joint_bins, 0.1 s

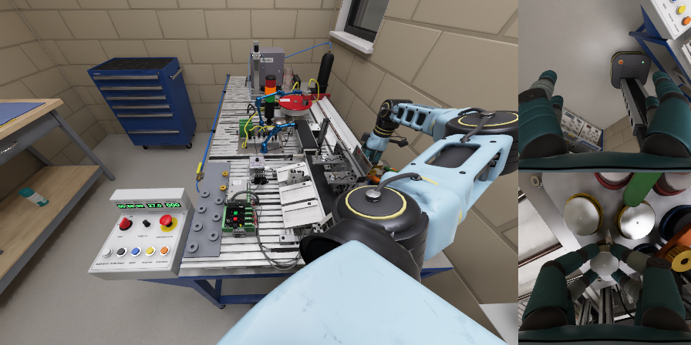R joints 64 112 -90 64 -70 73 17, 163 -747 89, -1 0 -100, -37 93 0, 12, tips 19 -14 130, 19 14 130, -19 16 130, -19 -16 131. L joints 115 72 -86 116 -70 111 -43, 379 300 304, 0 0 -100, 0 -100 0, 112, tips 19 66 131, 19 -66 131, -19 -66 131, -19 66 131. Torso joints 749. Base. Head -46 46. Camera 108 -59 571, 49 -50 -72, -72 -70 0

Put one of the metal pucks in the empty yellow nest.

128 128 127 128 129 127 128 0 128 128 128 128 128 128 128 128 128 128 128 128 128 128 128 128 128 128 128 255 128 128 128 128 128 128 128 128 128 128 128 128 128 128 128 128 128 128
